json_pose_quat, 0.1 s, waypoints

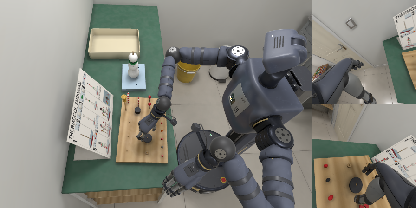R 539 22 79, 0 0 -100, 83 56 0, 72, tips 15 3 124, 24 90 125, 7 90 125, -10 40 66, -21 39 60. L 462 316 349, 0 0 -100, -92 -38 0, 96, tips 15 12 123, 21 -106 124, 4 -106 125, -13 -107 122, -28 -104 102. Base. Camera 619 469 1090, -12 -53 -84, -99 11 7
{"right": {"position": [0.539, 0.022, 0.079], "rotation": [0.001, -0.468, -0.883, 0.002], "gripper": 0.072, "thumb": [0.015, 0.003, 0.124], "index": [0.024, 0.090, 0.125], "middle": [0.007, 0.090, 0.125], "ring": [-0.010, 0.040, 0.066], "little": [-0.021, 0.039, 0.060]}, "left": {"position": [0.462, 0.316, 0.349], "rotation": [0.002, 0.831, -0.557, 0.000], "gripper": 0.096, "thumb": [0.015, 0.012, 0.123], "index": [0.021, -0.106, 0.124], "middle": [0.004, -0.106, 0.125], "ring": [-0.013, -0.107, 0.122], "little": [-0.028, -0.104, 0.102]}, "base": [0.000, 0.000, 0.000]}

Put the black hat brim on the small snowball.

{"right": {"position": [0.539, 0.023, 0.070], "rotation": [0.000, -0.469, -0.883, 0.000], "gripper": 0.071, "thumb": [0.015, 0.004, 0.124]}}
